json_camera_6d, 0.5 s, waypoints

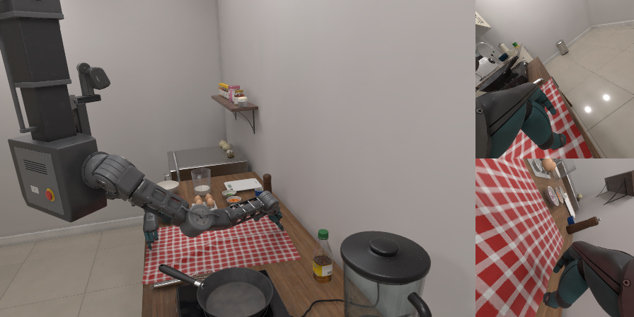R 198 313 1589, 53 78 34, -19 -28 94, 27, tips 15 18 124, 15 76 125, 6 44 74, -10 40 66. L -383 374 1489, 5 96 28, -18 -27 95, 27, tips 15 -18 124, 15 -76 126, 6 -44 74, -10 -40 66. Base. Camera 827, -5 -95 -30
{"right": {"position": [0.198, 0.313, 1.589], "rotation": [-0.826, 0.563, 0.001, -0.192, -0.283, 0.940], "gripper": 0.027, "thumb": [0.015, 0.018, 0.124], "index": [0.015, 0.076, 0.125], "middle": [0.006, 0.044, 0.074], "ring": [-0.010, 0.040, 0.066]}, "left": {"position": [-0.383, 0.374, 1.489], "rotation": [-0.982, 0.100, -0.160, -0.181, -0.267, 0.947], "gripper": 0.027, "thumb": [0.015, -0.018, 0.124], "index": [0.015, -0.076, 0.126], "middle": [0.006, -0.044, 0.074], "ring": [-0.010, -0.040, 0.066]}, "base": [0.000, 0.000, 0.000]}

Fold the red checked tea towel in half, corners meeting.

{"right": {"position": [0.205, 0.343, 1.599], "rotation": [-0.825, 0.565, 0.002, -0.191, -0.283, 0.940], "gripper": 0.027, "thumb": [0.016, 0.018, 0.124], "index": [0.015, 0.076, 0.125], "middle": [0.006, 0.044, 0.074], "ring": [-0.010, 0.040, 0.066]}, "left": {"position": [-0.382, 0.404, 1.500], "rotation": [-0.982, 0.108, -0.153, -0.177, -0.261, 0.949], "gripper": 0.027, "thumb": [0.015, -0.018, 0.124], "index": [0.015, -0.075, 0.126], "middle": [0.006, -0.044, 0.074], "ring": [-0.010, -0.039, 0.065]}, "base": [0.000, 0.000, 0.000]}
